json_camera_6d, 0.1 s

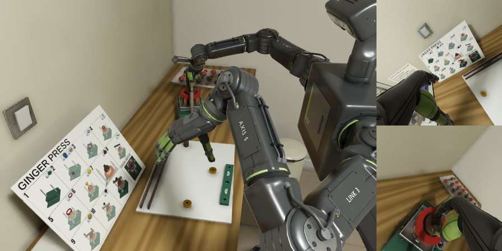R 12 -188 1366, -1 85 53, -18 -52 83, 15, tips 16 31 124, 24 60 125, 6 61 125, -11 42 56, -22 42 51. L -3 75 682, 1 84 54, 99 4 -10, 96, tips 15 12 123, 21 -106 124, 4 -106 125, -13 -107 122, -28 -104 102. Base. Camera 736, -1 -84 -54
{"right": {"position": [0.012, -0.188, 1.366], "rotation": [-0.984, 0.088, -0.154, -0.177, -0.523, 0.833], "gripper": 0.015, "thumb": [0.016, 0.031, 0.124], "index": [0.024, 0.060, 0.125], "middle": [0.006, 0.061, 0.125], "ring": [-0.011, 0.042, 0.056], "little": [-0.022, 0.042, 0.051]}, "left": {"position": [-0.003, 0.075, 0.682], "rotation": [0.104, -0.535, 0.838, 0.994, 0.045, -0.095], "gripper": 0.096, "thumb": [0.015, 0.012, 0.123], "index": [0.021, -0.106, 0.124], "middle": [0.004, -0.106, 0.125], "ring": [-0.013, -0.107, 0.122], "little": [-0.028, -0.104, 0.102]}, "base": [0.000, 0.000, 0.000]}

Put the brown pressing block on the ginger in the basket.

{"right": {"position": [0.012, -0.182, 1.370], "rotation": [-0.984, 0.089, -0.155, -0.178, -0.523, 0.833], "gripper": 0.000, "thumb": [0.016, 0.045, 0.120], "index": [0.022, 0.053, 0.123], "middle": [0.006, 0.054, 0.122], "ring": [-0.011, 0.043, 0.056], "little": [-0.022, 0.042, 0.050]}, "left": {"position": [-0.003, 0.075, 0.682], "rotation": [0.104, -0.535, 0.838, 0.994, 0.045, -0.095], "gripper": 0.096, "thumb": [0.015, 0.012, 0.123], "index": [0.021, -0.106, 0.124], "middle": [0.004, -0.106, 0.125], "ring": [-0.013, -0.107, 0.122], "little": [-0.028, -0.104, 0.102]}, "base": [0.000, 0.000, 0.000]}
